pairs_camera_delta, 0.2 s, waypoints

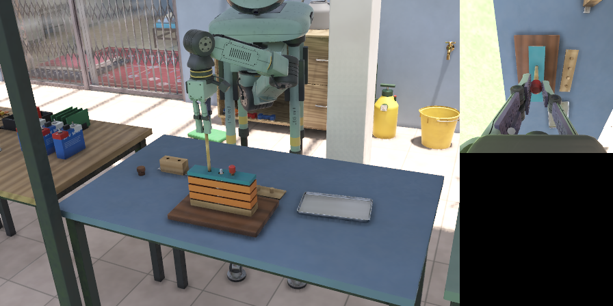R -72 -81 1472, 6 91 41, 42 -39 82, 18. Base. Camera 826, -6 -91 -42

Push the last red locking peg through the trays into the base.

position x=+0 y=+4 z=+2 rotation rx=+0.7 ry=+0.1 rz=-0.3 grip=-5 | base forward=+0 left=+0 turn_left=+0.0
